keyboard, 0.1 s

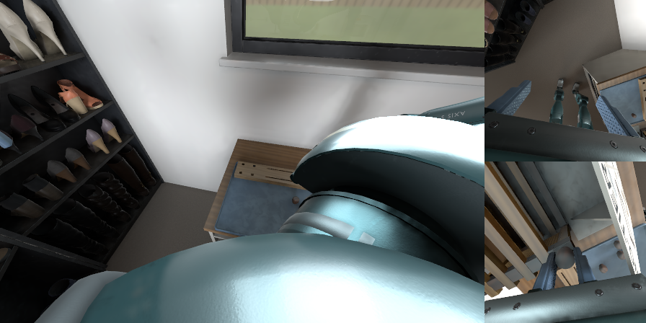R 461 466 377, -1 100 1, -47 0 -88, 28. L -458 177 177, 0 100 0, 74 0 67, 110. Base. Head -42 47. Camera 673, 0 73 68, 100 0 0

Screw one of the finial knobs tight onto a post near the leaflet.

R> a1 r1 e13 x28
